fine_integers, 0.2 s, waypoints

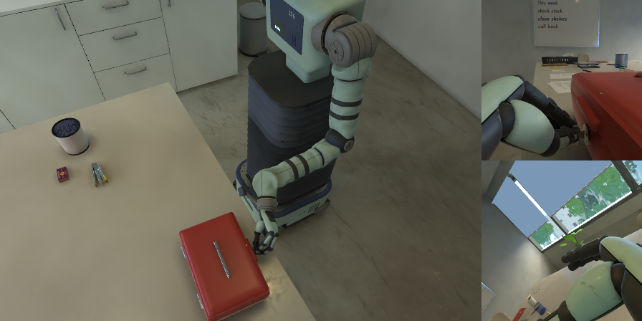R 399 133 635, 3 100 -3, 100 -3 -2, 81, tips 13 -10 103, 18 89 104, 3 90 105. L 466 490 40, 72 38 -58, 20 -91 -35, 0, tips 13 -34 103, 16 -44 106, 3 -44 105. Camera 677 796 907, -29 -55 -78, -89 47 0
39897,13335,63534,-12636,-11964,-12037,8060,1261,-1033,10330,1783,8897,10428,339,8961,10529,46562,48985,4023,-24760,-447,-11422,0,1254,-3416,10347,1628,-4392,10589,261,-4351,10511

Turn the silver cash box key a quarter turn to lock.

39924,13375,63526,-12641,-11967,-12035,8060,1258,-1031,10331,1784,8896,10429,337,8961,10529,46593,49090,3925,-24453,-355,-11371,0,1505,-5197,9549,1585,-2822,9872,403,-3716,10149
